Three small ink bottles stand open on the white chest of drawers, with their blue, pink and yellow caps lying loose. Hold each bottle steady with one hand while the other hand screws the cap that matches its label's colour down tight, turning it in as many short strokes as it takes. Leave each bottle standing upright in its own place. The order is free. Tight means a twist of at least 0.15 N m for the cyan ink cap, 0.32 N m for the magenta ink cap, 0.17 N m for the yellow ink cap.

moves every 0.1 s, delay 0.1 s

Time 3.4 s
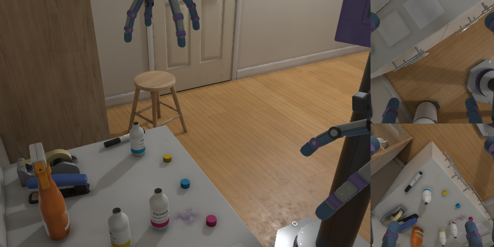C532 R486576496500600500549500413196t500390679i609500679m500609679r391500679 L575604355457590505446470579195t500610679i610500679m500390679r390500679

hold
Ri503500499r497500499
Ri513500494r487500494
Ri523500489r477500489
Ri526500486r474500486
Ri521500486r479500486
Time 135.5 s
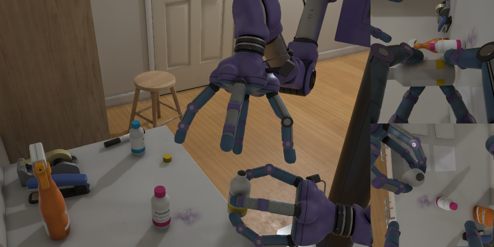C532 R526598385482580443404498528196t500392679i611500679m500608679r388500681 L531628377405503530523571567053t500539677i535503677m496466677r466496677

Rt500503500i496500500m500496500r506500499 Lt499482492m518521489
R497500504501497503500t500515500i488500500m500488500r516500501
R494501509504492507500t500513500i488500500m500488500
R491502516507486512500t500509500i489500500m500489500r512500500
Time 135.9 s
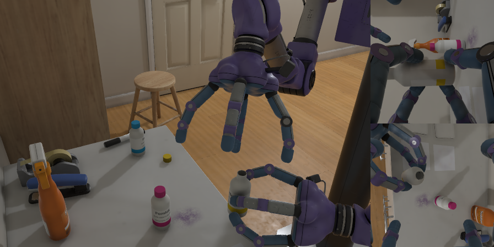C532 R526598385482580443404497526188t500396679i604500679m500603679r395500679 L531628377405503530523571567053t500539677i535503677m496466677r466496677

R487503521509482516500t500504500i489500500m500489500r511500500
R484505526511478518500t500504500i489500500m500489500r511500500
R483507528513475518500t500505500i489500500m500489500r511500500
R483510529514474519500t500507500i489500500m500489500r511500500 Lt499482491m519521489
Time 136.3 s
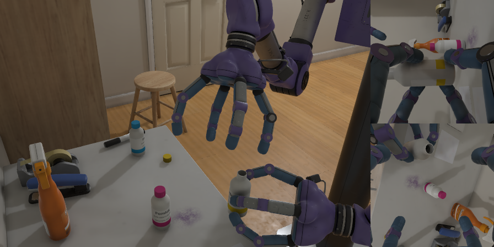C532 R520600396477583449405470494160t500408679i587500679m500587679r412500679 L531628377405503530523571567053t500539677i535503677m496466677r466496677

R483513529513473519500t500508500i489500500m500488500r511500500
R482516529513473518500t500509500i489500500m500488500r511500500
R482518530514473517500t500509500i489500500m500488500r512500500
R482519529514472516500t500509500i488500500m500488500r512500500 Lt499482492
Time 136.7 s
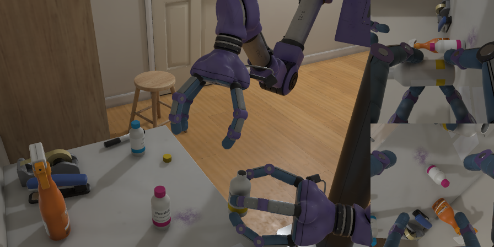C532 R513605407474585455423453456139t500416679i576500679m500575679r424500679 L531628377405503530523571567053t500539677i535503677m497466677r466496677

R483519530514472516500t500509500i488500500m500488500r512500500
R482519530514472515500t500509500i488500500m500488500r512500500 Lt499482492
R483520529515472514500t500511500i488500500m500488500r512500500 Lt499482492
R482521529516471513500t500512500i487500500m500488500r512500500 Lt499482492
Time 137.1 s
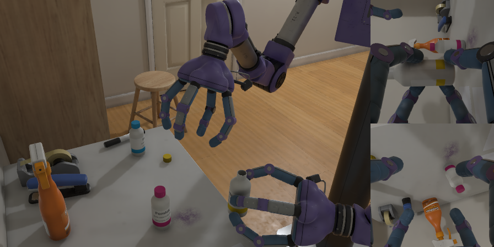C532 R506613420470587461462452421113t500428679i562500679m500560679r438500679 L531628377405503530523571567053t500539677i535503677m497466677r466496677

R482523529516471511500t500512500i487500500m500487500r513500500 Lt499482492r527519485
R482526529517471507500t500512500i487500500m500487500r513500500 Lt499482492
R482528528519471504500t500513500i487500500m500487500r513500500 Lt499482492
R483528526518473502500t500513500i487500500m500487500r513500500 Lt499482492
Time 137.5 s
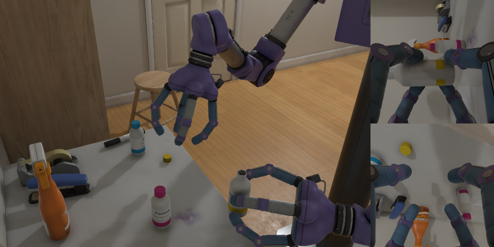C532 R497625434472592472512474404078t500445679i544500679m500543679r455500679 L531628377405503530523571567053t500539677i535503677m497466677r466496677

R485527524516475500500t500513500i494500500m500494500r507500500 Lt499482492
R488522520513479498500t500513499i493500499m500494499r506500499 Lt499482492
R491516514509484498500i498500499m500498499r502500499 Lt499482492
R495509507505491499500t500504498i490500497m500490497r510500497 Lt499482492
